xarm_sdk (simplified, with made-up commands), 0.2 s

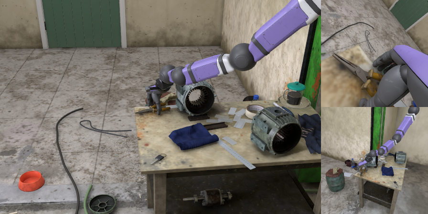R 628 75 584, -1 0 -100, 89 -46 -1, 72, tips 14 3 122, 21 90 123, 4 90 123, -12 91 119, -28 92 103. Base. Camera -294 1252 1395, 53 -70 -48, -80 -60 0
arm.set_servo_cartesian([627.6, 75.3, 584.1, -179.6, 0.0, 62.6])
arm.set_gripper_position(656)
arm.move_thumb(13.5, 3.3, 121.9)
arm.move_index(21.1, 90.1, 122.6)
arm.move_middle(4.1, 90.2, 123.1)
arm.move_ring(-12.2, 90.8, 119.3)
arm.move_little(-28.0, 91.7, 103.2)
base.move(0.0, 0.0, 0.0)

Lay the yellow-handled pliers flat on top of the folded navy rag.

arm.set_servo_cartesian([625.5, 74.5, 580.6, -180.1, 0.1, 62.6])
arm.set_gripper_position(493)
arm.move_thumb(14.8, 8.0, 122.0)
arm.move_index(21.2, 86.0, 123.4)
arm.move_middle(4.1, 86.0, 123.1)
arm.move_ring(-12.2, 85.8, 119.3)
arm.move_little(-27.7, 91.6, 103.5)
base.move(-0.1, 0.2, 0.0)
